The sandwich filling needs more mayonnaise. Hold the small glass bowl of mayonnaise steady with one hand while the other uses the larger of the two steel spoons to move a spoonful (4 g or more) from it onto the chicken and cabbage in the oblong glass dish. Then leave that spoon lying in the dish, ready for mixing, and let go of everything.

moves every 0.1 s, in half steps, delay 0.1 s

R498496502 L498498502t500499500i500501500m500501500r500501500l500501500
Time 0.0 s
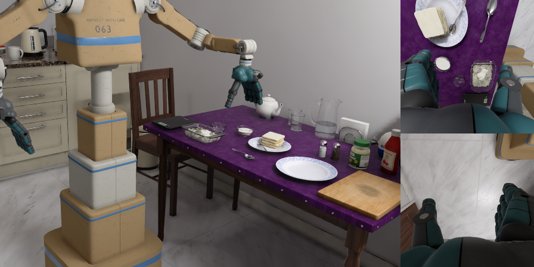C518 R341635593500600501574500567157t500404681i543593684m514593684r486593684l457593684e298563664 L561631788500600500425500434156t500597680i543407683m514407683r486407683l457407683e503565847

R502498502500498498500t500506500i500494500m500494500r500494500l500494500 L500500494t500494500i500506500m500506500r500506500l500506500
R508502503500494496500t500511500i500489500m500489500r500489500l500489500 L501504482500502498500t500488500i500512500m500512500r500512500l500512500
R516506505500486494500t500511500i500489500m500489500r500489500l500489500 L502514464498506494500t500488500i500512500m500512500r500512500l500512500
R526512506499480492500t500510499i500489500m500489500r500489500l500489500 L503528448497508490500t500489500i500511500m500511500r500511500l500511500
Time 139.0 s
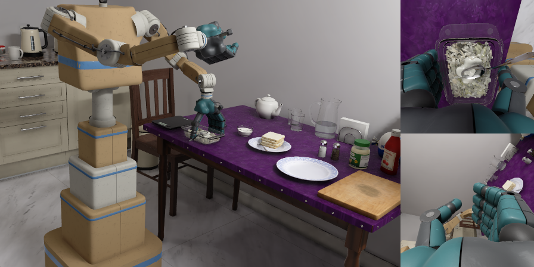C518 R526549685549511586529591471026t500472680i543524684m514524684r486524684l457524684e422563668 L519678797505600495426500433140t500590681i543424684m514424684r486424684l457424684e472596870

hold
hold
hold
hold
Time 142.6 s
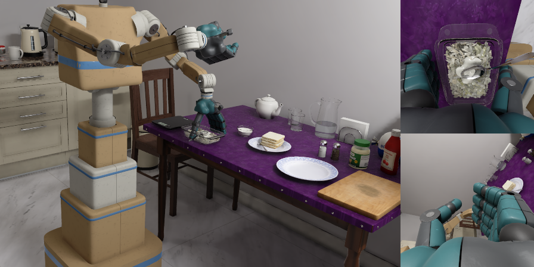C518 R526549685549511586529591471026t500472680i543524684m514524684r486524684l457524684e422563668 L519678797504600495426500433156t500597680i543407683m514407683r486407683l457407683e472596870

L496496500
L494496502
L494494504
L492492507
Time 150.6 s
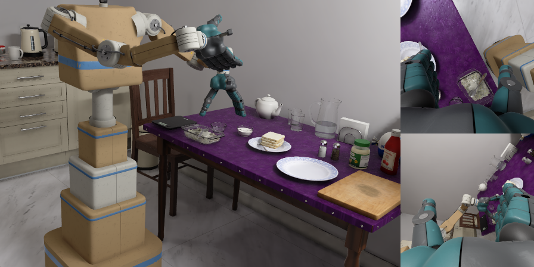C518 R526549685549511586529591471157t500404680i543593683m514593683r486593683l457593683e422564668 L535639761504598483402500479156t500597680i543406683m514406683r486406683l457406683e502592847

R490496505
hold
hold
hold
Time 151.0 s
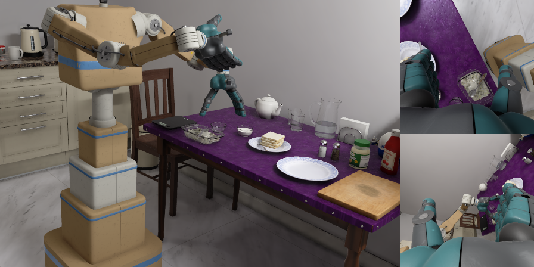C518 R526549685549512586529591471157t500404680i543593683m514593683r486593683l457593683e422565668 L535639761504598483402500479156t500597680i543406683m514406683r486406683l457406683e502592847

hold
hold
hold
hold
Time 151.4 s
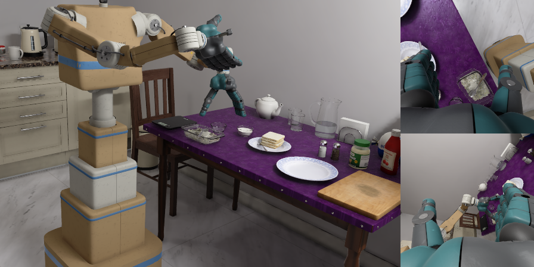C518 R526549685549511586529591471157t500404680i543593683m514593683r486593683l457593683e422564668 L535639761504598483402500479156t500597680i543406683m514406683r486406683l457406683e502592847

hold
hold
hold
hold
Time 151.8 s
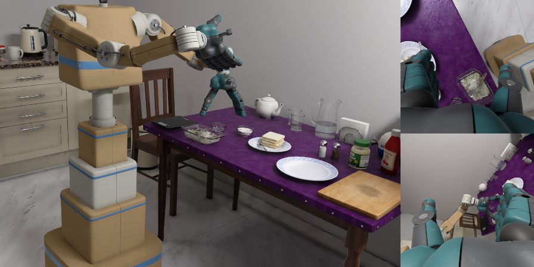C518 R526549685549511586529591471157t500404680i543593683m514593683r486593683l457593683e422564668 L535639761504598483402500479156t500597680i543406683m514406683r486406683l457406683e502592847

hold
hold
hold
hold
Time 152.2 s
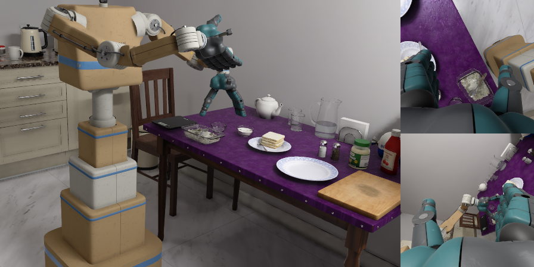C518 R526549685549511586529591471157t500404680i543593683m514593683r486593683l457593683e422564668 L535639761504598483402500479156t500597680i543406683m514406683r486406683l457406683e502592847

hold
hold
hold
hold
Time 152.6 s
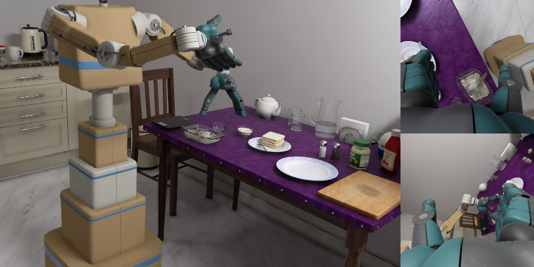C518 R526549685549511586529591471157t500404680i543593683m514593683r486593683l457593683e422564668 L535639761504598483402500479156t500597680i543406683m514406683r486406683l457406683e502592847

hold
hold
hold
hold
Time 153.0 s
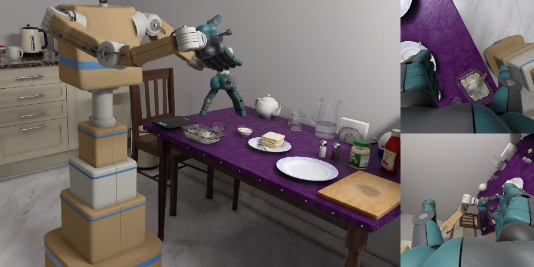C518 R526549685549511586529591471157t500404680i543593683m514593683r486593683l457593683e422564668 L535639761504598483402500479156t500597680i543406683m514406683r486406683l457406683e502592847

done
